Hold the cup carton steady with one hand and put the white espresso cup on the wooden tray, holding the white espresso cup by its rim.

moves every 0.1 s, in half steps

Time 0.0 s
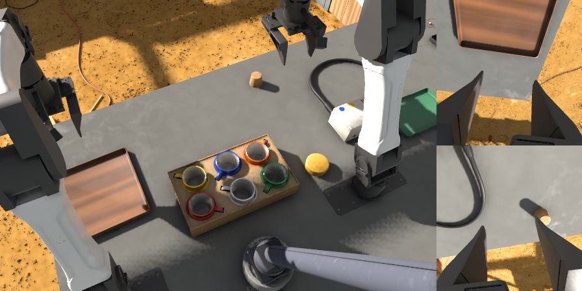C557 R551650412499600500409499458075 L416650350500600500409500458075

R500500500500500500460 L500500500500500500460
R497502486500500500460 L515500495500498500460
R490504464499500502460 L537502486502498501460
R486504435499500502473 L563502479502494501481
R481502409499502502500 L586502477503492503500
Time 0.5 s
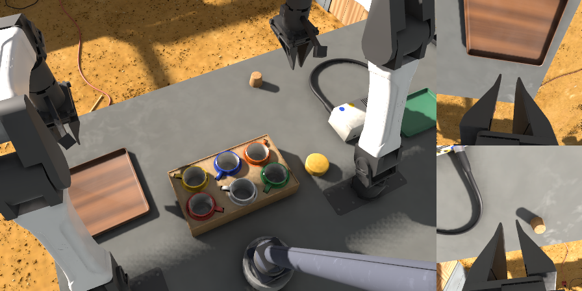C557 R549651404499600500409499458021 L425650347500600501410501456024

R478504395499502504500 L600500474503490503500
R477508391 L609498471503490503500
R477510386499500504500 L613498468503492503500
R475508386499500504500 L608498464503490503500
R475508386499502504500 L606498463503490503500
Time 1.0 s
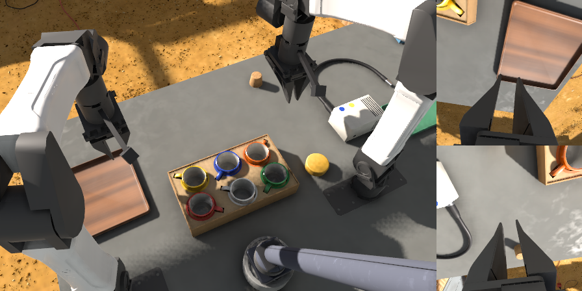C557 R544653377497600498409496458021 L450650340498600503414500450024

R474510388499502504500 L610500465503490503500
R475514392499502504500 L613500466503490503500
R476518399 L613498468503490503500
R481520416 L611500467505490504500
R486522430499500502500 L612506463503490503500
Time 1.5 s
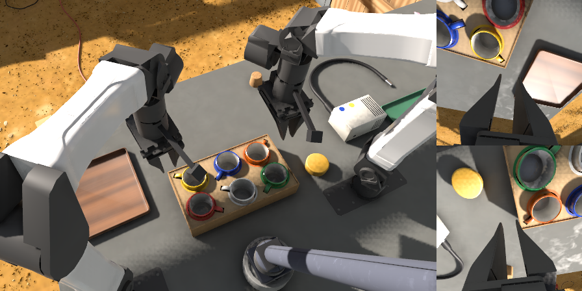C557 R539656354495600498409494459021 L477650332496600506417500444024

R492518454 L612510463503490503500
R496510477 L613514466503490503500
R497502492499502502500 L606516468503492503500
L596516472503492503500
L579516478
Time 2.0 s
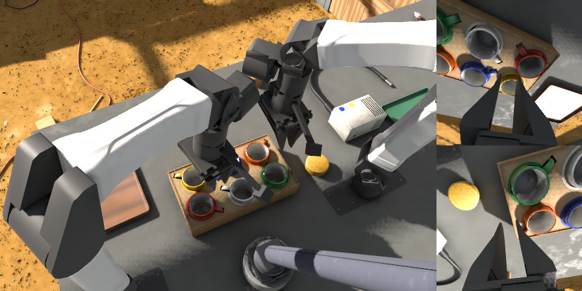C557 R538658350494600497409494459021 L502653324494600507421500438024

L567516482502496501500
L545510489
L523506496502498501500
hold
hold
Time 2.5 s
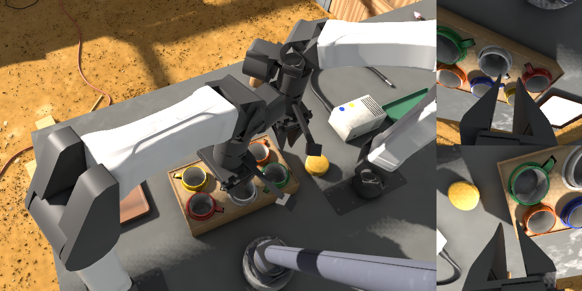C557 R538658350494600497409494459021 L509655322494599508422500437024

R498504499499500502500
R498518499497498503500 L500506504500498500500
R496532499496494505500 L500514506499496497500
R494544498497494503500 L499524508497494497500
R494546498497496503500 L499530508497494497500
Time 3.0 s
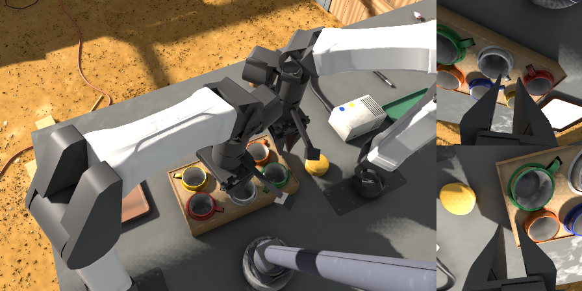C557 R538664350492600495410491457021 L509657323495600506423500436024

R496538500 L500528506497494497500
R496524500 L500522504
R498512499500498500500
hold
hold
R500504500500500500496 L501512496496500499500
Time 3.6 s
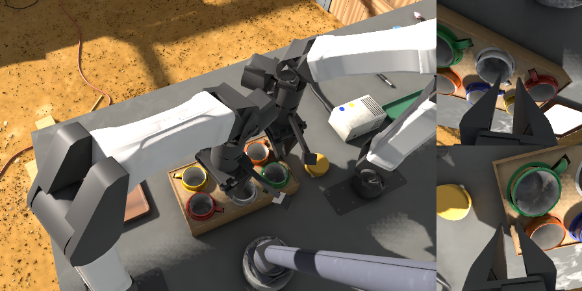C557 R537668350492600495410490456021 L509661324495600506425500434024

R499506502 L502522494
R501508503500500500496 L502526494497500497500
R502510501500498500496 L503526499
R504510501501498498496 L502522501
R505510504501500496497 L502518501
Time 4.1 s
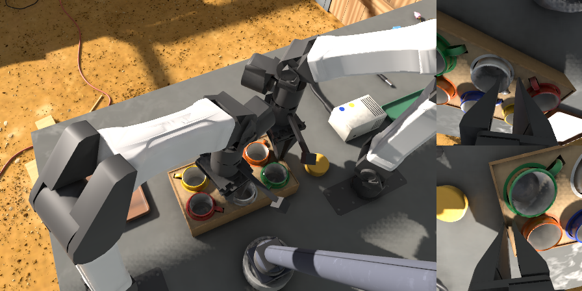C557 R536668349490599494411488457011 L509666323497600504425500434024

R507510505501500496497
L500506500
R505510504503500497497
hold
R503510503503500497500 L501502498500500500476
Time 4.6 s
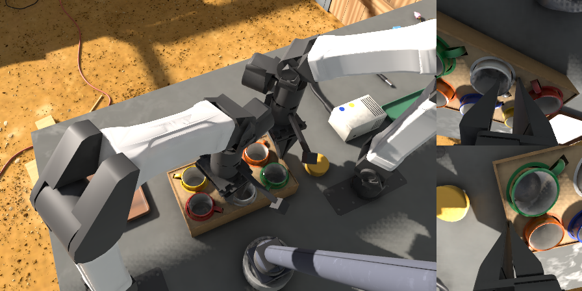C557 R537668349490599493411488456003 L509667323497600504425500434024

hold
R503510503503500497497
hold
hold
R502510505503500497506
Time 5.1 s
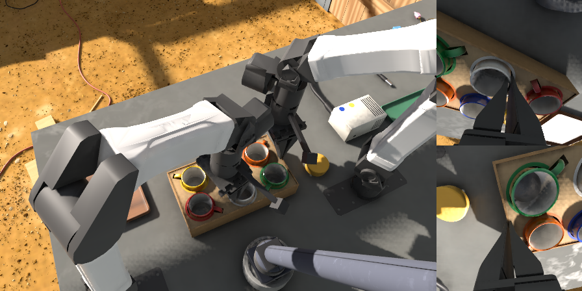C557 R537668349490599493411488456002 L509667323497600504425500434005

hold
L501496503
L499486502
L500466500
L500448500
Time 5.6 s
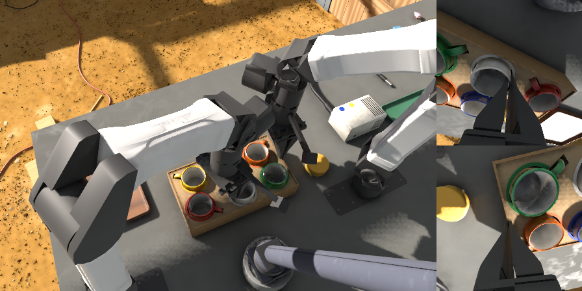C557 R537668349490599493411488456003 L509664323497600504425500434004

L499434502
L501430503500500500500
L499434502
L497446501
L498466499
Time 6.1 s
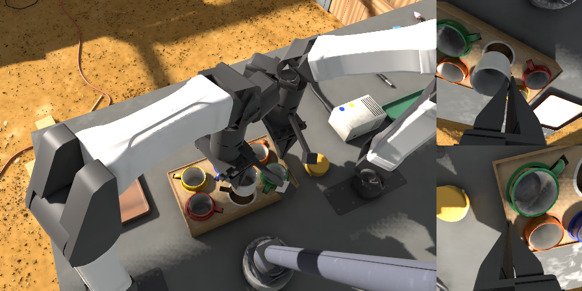C557 R537668349490599493411488456003 L509650323496600504425500434004

hold
hold
hold
L480498501
L457498501
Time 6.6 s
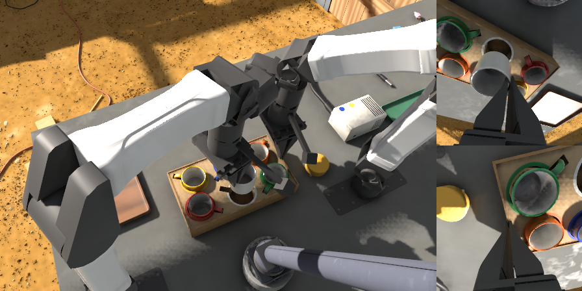C557 R537668349490599493411488456003 L507648323496600504425500434004

L431496502
L413496503503500499500
L399496507
L388500509503502499500
L385504506503502499500
